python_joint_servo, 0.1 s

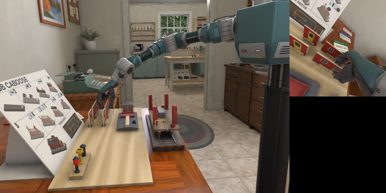R joints 77 59 -99 79 55 -42 53, 637 -382 56, 0 0 -100, 97 -23 -1, 20, tips 15 31 124, 24 65 125, 6 65 125, -10 40 65, -21 39 59. Torso joints 672. Base. Camera 764 716 358, -28 -93 -23, -96 29 -3
arm.servo_j([1.345, 1.028, -1.726, 1.384, 0.966, -0.737, 0.926])
arm.gripper.move(0.020)
arm.move_thumb(0.015, 0.031, 0.124)
arm.move_index(0.024, 0.065, 0.125)
arm.move_middle(0.006, 0.065, 0.125)
arm.move_ring(-0.010, 0.040, 0.065)
arm.move_little(-0.021, 0.039, 0.059)
torso.move(0.672)
base.move(0.000, 0.000, 0.000)

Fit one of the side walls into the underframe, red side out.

arm.servo_j([1.345, 1.028, -1.726, 1.385, 0.966, -0.738, 0.926])
arm.gripper.move(0.024)
arm.move_thumb(0.015, 0.027, 0.125)
arm.move_index(0.024, 0.066, 0.126)
arm.move_middle(0.006, 0.067, 0.126)
arm.move_ring(-0.010, 0.040, 0.066)
